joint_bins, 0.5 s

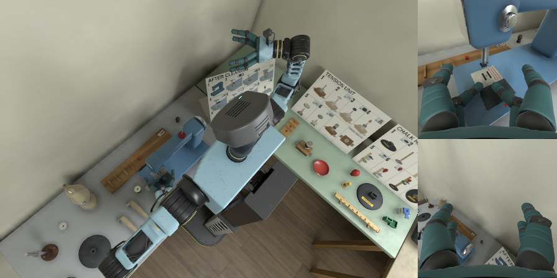R joints 12 61 66 142 -65 89 -79, 303 -265 619, 78 56 -28, 61 -79 10, 112, tips 19 -66 131, 19 66 131, -19 66 131, -19 -66 131. L joints 9 72 -97 124 96 55 31, 265 166 94, 81 -44 -38, -47 -88 0, 112, tips 19 66 131, 19 -66 131, -19 -15 131, -19 16 131. Torso joints 811. Base. Camera 0 307 1290, 18 -35 -92, -73 -68 12

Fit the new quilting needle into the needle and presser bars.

128 128 128 128 128 128 128 255 128 128 128 128 128 128 128 128 128 128 128 128 132 113 134 114 129 125 130 255 128 128 128 128 128 128 128 128 128 128 128 128 128 128 128 128
